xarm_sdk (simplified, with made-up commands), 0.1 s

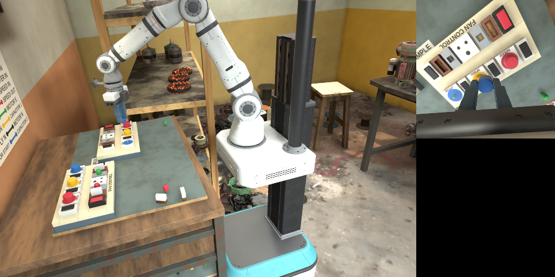R 542 -149 128, -1 -1 -100, -51 -86 1, 26. Base. Camera 485 962 566, -23 -85 -47, -95 30 -7
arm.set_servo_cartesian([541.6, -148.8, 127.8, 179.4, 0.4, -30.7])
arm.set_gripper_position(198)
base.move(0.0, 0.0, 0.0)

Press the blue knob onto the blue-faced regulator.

arm.set_servo_cartesian([540.0, -95.6, 124.6, 179.9, 0.7, -14.6])
arm.set_gripper_position(129)
base.move(0.1, 0.0, 0.0)
